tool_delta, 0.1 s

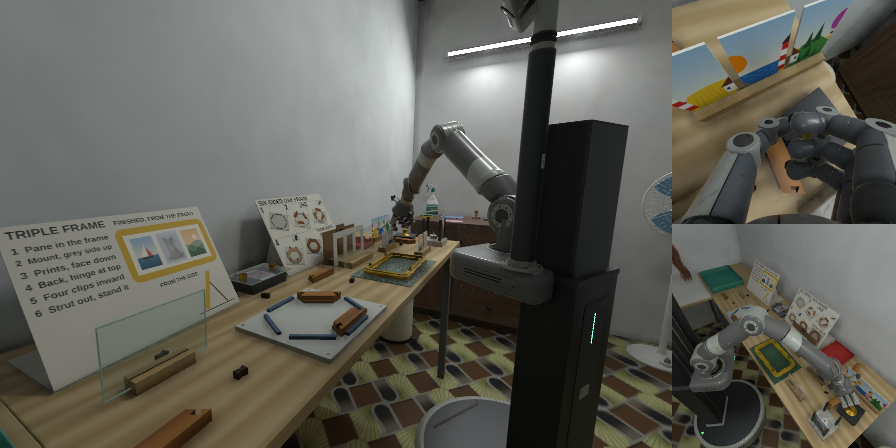R 327 289 1683, -15 84 52, 89 -12 45, 0, tips 0 0 176, 30 14 132, 0 14 133, -30 14 132. Base. Camera 361, 0 16 99, 100 0 0

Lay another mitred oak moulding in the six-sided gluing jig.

R499500500500500500500t500500500i500500500m500500500r500500500
